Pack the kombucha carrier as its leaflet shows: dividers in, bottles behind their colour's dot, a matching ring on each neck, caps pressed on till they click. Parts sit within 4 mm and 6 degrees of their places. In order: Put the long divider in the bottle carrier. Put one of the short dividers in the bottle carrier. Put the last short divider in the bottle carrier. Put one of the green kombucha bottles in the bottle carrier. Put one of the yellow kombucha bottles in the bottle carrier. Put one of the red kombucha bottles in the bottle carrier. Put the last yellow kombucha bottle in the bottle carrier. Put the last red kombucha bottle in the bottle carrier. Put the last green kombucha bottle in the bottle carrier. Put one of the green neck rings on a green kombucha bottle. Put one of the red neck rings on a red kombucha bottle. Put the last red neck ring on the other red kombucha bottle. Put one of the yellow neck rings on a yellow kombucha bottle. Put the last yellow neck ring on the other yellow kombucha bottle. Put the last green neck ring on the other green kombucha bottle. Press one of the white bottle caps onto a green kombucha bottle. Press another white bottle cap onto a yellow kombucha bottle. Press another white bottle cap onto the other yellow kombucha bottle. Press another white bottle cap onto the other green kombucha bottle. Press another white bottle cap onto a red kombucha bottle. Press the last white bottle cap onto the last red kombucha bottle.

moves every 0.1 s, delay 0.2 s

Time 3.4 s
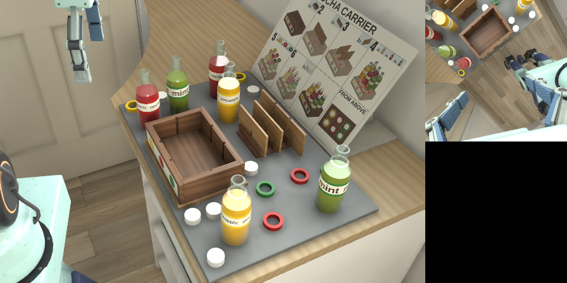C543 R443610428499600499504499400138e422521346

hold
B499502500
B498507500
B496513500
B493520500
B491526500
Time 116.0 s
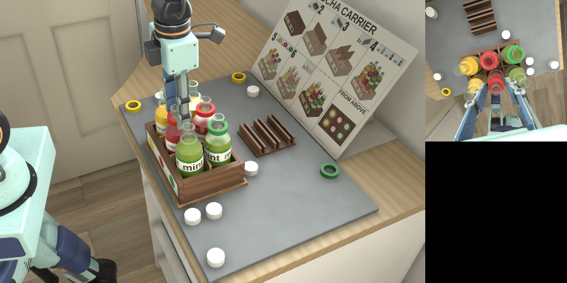C543 R482639425500600500543500410049e415523392

R500492500
R500483500
R498470502
R494462505500500500509
R485469512
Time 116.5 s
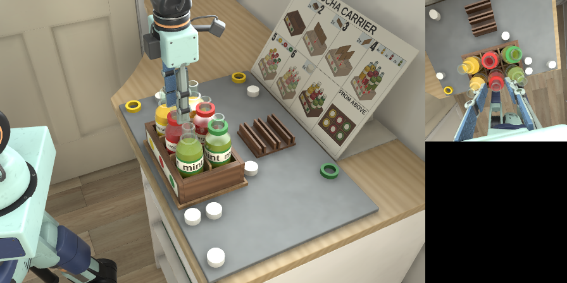C543 R482634425500600500543500410049e414522391

R475486518
R466507525
R461522530
R461531534
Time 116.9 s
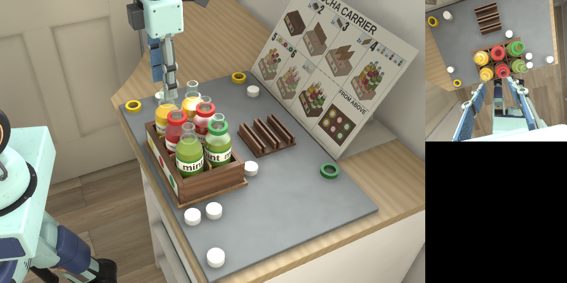C543 R474624431501600500543500410058e408521384

R465533536
R470534540
R475533543
R482533547500500500500
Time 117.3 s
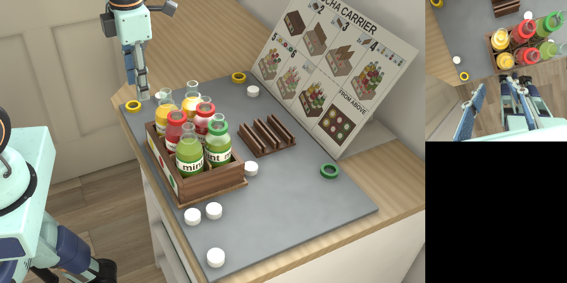C543 R458637446500600500543500410058e408521388

R487533548
R490534549
R492535545
R494535535
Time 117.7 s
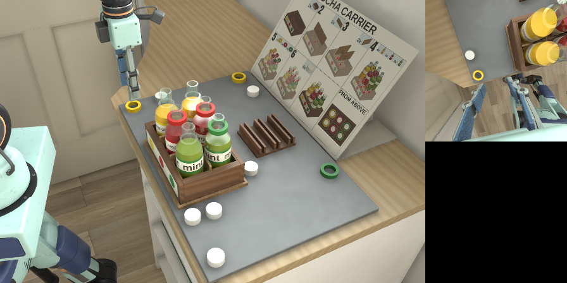C543 R450652466500600499543499410058e414525406

R496532524e505518531
R499523512
R501515505
R501507501
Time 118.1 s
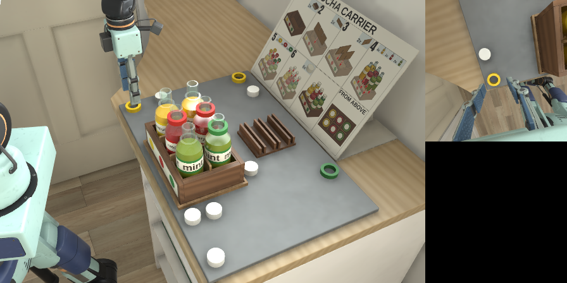C543 R447666480500600499543499410058e418534424

hold
hold
R501500500
hold
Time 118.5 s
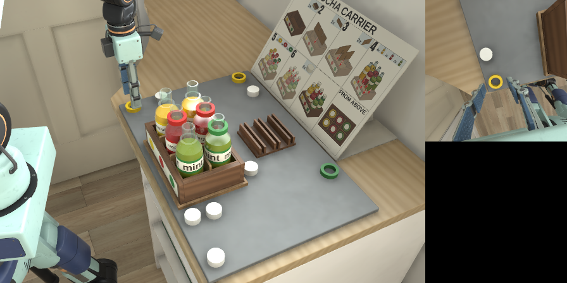C543 R447669480500600500543500410058e418536427

hold
hold
R501507500
R501514501
R501516501
